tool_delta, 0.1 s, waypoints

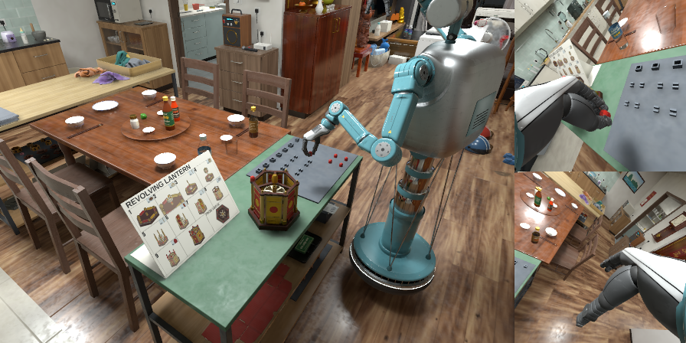R 586 236 1747, 0 100 0, -62 0 78, 96, tips 15 -12 123, 21 106 124, 4 106 125. L 235 737 1261, -1 100 1, 95 1 30, 10, tips 15 -32 125, 21 -59 127, 4 -57 125. Base. Camera 927, 0 55 83, 100 0 0

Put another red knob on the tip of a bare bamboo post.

R500500501500500500500 L448419481502500485490t499492498i500503499m500505497 B500501500
